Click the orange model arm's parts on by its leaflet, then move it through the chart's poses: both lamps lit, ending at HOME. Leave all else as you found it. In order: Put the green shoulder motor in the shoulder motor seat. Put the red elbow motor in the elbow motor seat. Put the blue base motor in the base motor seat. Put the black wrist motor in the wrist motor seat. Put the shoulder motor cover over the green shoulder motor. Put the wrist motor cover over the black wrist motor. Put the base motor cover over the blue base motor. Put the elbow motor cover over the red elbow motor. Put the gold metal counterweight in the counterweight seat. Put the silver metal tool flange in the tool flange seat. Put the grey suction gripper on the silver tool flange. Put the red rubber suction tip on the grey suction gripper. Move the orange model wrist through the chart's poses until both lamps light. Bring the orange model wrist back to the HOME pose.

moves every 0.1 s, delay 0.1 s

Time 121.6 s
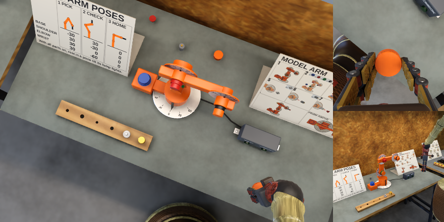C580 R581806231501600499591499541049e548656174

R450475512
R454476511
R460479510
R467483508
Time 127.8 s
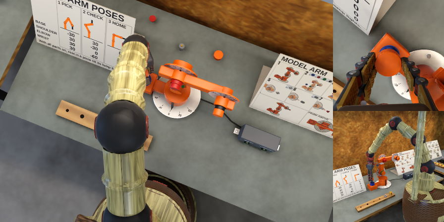C580 R479822339500600500592500538049e480675267

R502503497
R502504497
R502504497
R502504497
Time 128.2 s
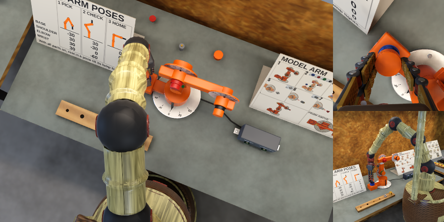C580 R480824339500600500592500538049e480676268

R502504497
R502504497
R501504497
R501504498
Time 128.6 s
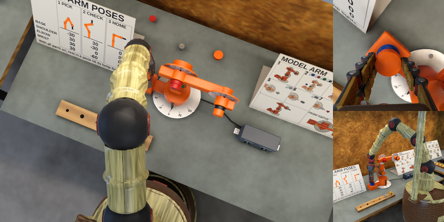C580 R481826338500600500592500538049e481677269

R500503499
R500503499
R500504498
R501504498
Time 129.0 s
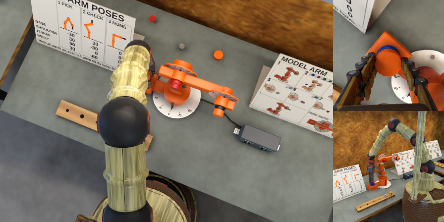C580 R480829338500600500592500538049e481678270

R501504499
R501504499
R500504499
R500503499500500500500
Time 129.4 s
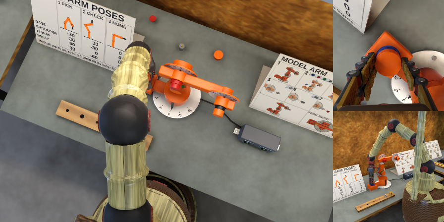C580 R481831338500600500592500538049e481680272

R500503499
R501504498
R501504498
R501507498
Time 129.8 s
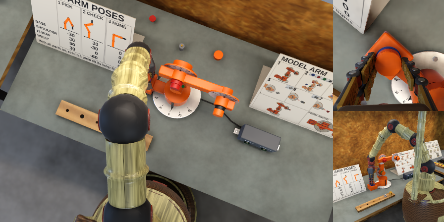C580 R480832338500600500592500538049e481681272

R501509498
R501511498
R501511499
R501499500500500500500
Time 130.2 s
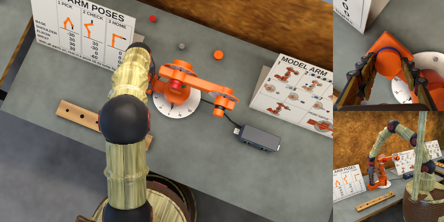C580 R480833338500600500592500538049e481682273

hold
hold
hold
R501497499
hold
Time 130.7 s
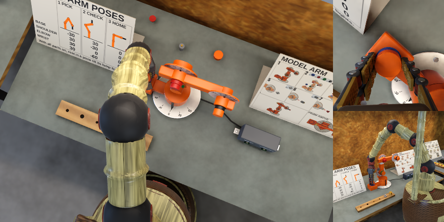C580 R480833338500600500592500538049e481682273

R501497499500500500516
hold
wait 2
R501497498
R500498498
